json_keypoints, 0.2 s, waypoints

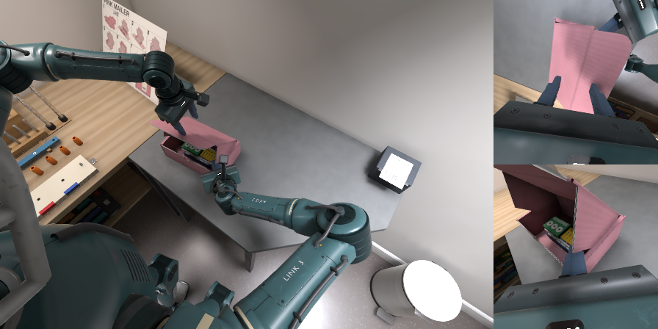R 482 13 901, 63 61 -49, 70 -72 1, 0. L 506 98 1046, 15 -1 -99, -98 10 -15, 55. Base. Camera 159 -250 1594, 46 21 -87, 41 -91 0
{"right": {"points": [406.9, -59.5, 959.7, 475.5, 20.3, 901.1, 489.4, 5.9, 901.2]}, "left": {"points": [488.8, 99.3, 1164.7, 469.6, 101.2, 1040.5, 543.2, 94.1, 1051.5]}, "base": [0.0, 0.0, 0.000]}

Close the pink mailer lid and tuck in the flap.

{"right": {"points": [406.7, -62.4, 953.7, 474.8, 16.7, 893.8, 488.7, 2.3, 893.8]}, "left": {"points": [484.0, 99.1, 1155.7, 464.4, 101.0, 1031.6, 538.2, 93.8, 1042.4]}}
